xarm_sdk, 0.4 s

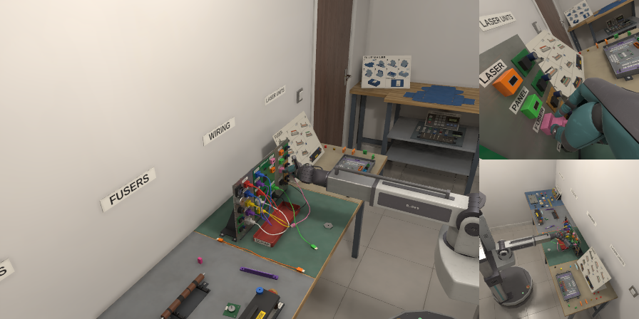R 832 -263 1023, 87 -23 -43, -30 -95 -11, 0, tips 12 41 121, 15 66 123, 7 33 70, -8 29 64, -17 31 56. Base. Camera 397 1299 1964, 35 -81 -47, -93 -37 -6
arm.set_servo_cartesian([832.0, -263.3, 1023.0, -165.5, -63.6, -30.7])
arm.set_gripper_position(0)
arm.move_thumb(12.2, 41.0, 121.4)
arm.move_index(15.2, 65.7, 122.7)
arm.move_middle(6.7, 32.6, 70.2)
arm.move_ring(-7.6, 28.8, 64.0)
arm.move_little(-17.0, 31.4, 56.4)
base.move(0.0, 0.0, 0.0)

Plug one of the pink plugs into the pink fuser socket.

arm.set_servo_cartesian([836.6, -263.2, 1021.9, -165.4, -64.3, -28.9])
arm.move_thumb(17.5, 60.9, 112.4)
arm.move_index(18.5, 42.9, 116.4)
arm.move_middle(6.7, 32.3, 70.6)
arm.move_ring(-7.9, 28.7, 63.0)
arm.move_little(-15.6, 30.7, 57.8)
